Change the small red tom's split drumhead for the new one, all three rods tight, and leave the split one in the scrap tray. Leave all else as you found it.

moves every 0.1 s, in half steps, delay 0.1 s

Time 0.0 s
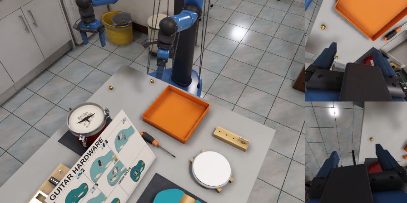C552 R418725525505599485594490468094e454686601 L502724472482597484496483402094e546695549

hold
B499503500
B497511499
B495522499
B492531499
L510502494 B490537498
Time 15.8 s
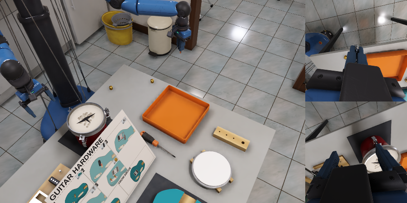C552 R375728417516599499562490578094e316689477 L528733522500600500562500421008e450671541

B528462529
B525465527
B524468525
B521471522
B519474520
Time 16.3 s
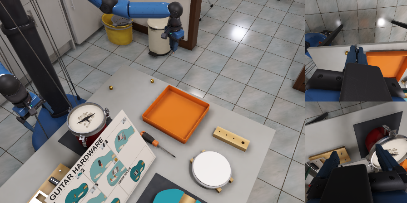C552 R379728402516599501554490583094e314689455 L520733521500600500569500428008e441671533

B516478517
B514481514
B510485511
B508489509
B505493506
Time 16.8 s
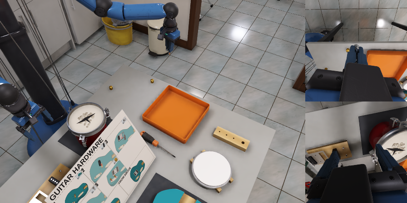C552 R381728394516599502550490586094e313689444 L516733520500600500573500432008e436671528

hold
hold
hold
hold
hold
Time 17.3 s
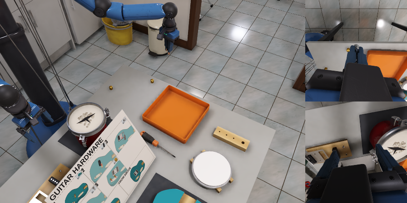C552 R381728394516599502550490586094e313689444 L516733521500600500573500432008e436671528

hold
R507502505499476494460 L496500465500526488500
R516504512496448489460 L491502431501554477500
R521506518490426483460 L479498402501576469500
R525504520486410476500 L467488381504594466500
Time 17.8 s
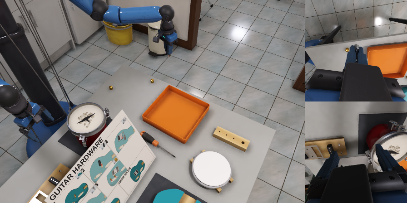C552 R384729395521598504525490596087e312690444 L514733511512599499552493415008e426679523

R527502524484406472460 L456482373508602466500
R527502524482406471460 L447478374511602466500
R527502524478406469460 L440476378515602469500
R527500524474408466460 L434476383518602471500
R527496524468410463460 L430476384521602472500
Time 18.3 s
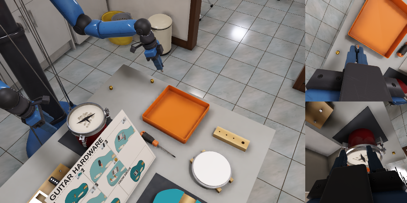C552 R391730402539591514440513579036e310691446 L500728476535593485457502410008e407690516

R526494522465412462471 L424478387524602473500
R525492520462416462500 L421482388525602475500
R525492520460418458500 L418486388527602475500
R525490520455420457500 L415492390528602477500
R522488519451424454500 L413496391529602479500
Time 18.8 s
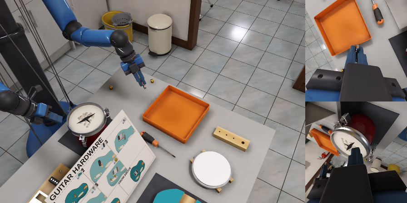C552 R399728408558579523420560494000e307693448 L477723442535589471407536497008e397692510

R521486518448428453500 L412502393531604482500
R521484516446430453500 L410506397532604484500
R521484513441434453500 L407506401532602487500
R519486512438440452500 L402508404533602489500
R516488512438444452500 L398508408533602493500
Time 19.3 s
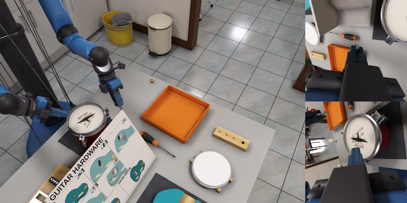C552 R405724412573563527477560423000e304694451 L451725414519594472456533583008e396687495

R514490508437450453500 L394506415534600495500
R512498505435456454500 L389504422534600499500
R509510504437460458500 L388502432535598505500
R505528502453472469500 L407504454529580507500
R503540501469484481500 L432508474522556506500
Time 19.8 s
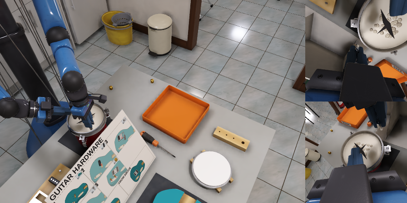C552 R408726414584547528527508404000e301696453 L422726394502600495541504591008e393672472

R501530502483494491500 L466506492512528505500
L493500499
hold
R499498503500500500500
hold
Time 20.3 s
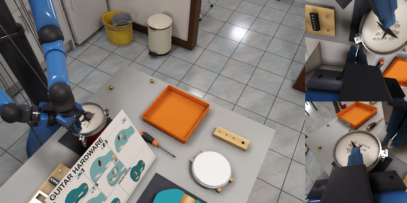C552 R408730414585546527530500405000e301696453 L418727393500600500552500586008e392668469

R500506500 L497502499500502500500
R511534507 L498516501500506500500
R521558513 L498530505499506498500
R515550510 L501528506499504498500
R505526504 L502520503
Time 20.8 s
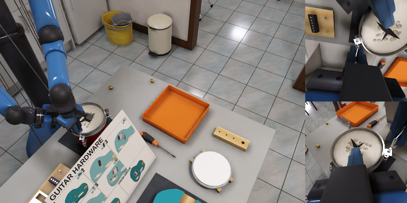C552 R411738416585545527530500405000e303695452 L418732394500600500555500584008e392670469

R498516501500500500500 L501512502
R498514501 L500508500500496500500
L499506498500478500500
L499502498500460500500
L500500500501470502500
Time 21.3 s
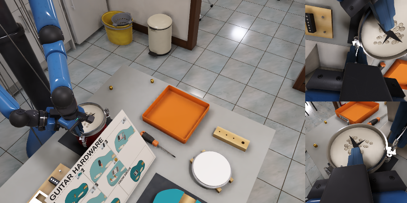C552 R411740416586544527530500405000e304695451 L418735394501600500545500589008e392669469

hold
R498512501
L499500498500498500500
hold
hold
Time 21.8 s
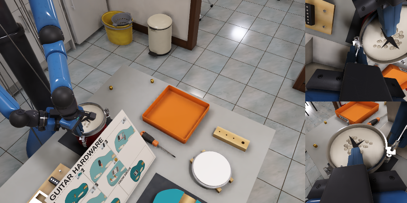C552 R411740416586544527530500405000e304695451 L418735394500600500537500593008e392669469

L499500498500452500500
L499500498500404500500
L500500500500386500500
L500500500500384500500
L500500500501386502500
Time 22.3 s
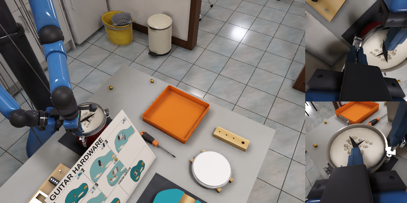C552 R412740416586544527530500405000e304695451 L418735394501600500470501595008e392669469

L500500500501386502500
L500500500501386502500
L500500500501384502500
L500500500501386502500
L500500500500386500500
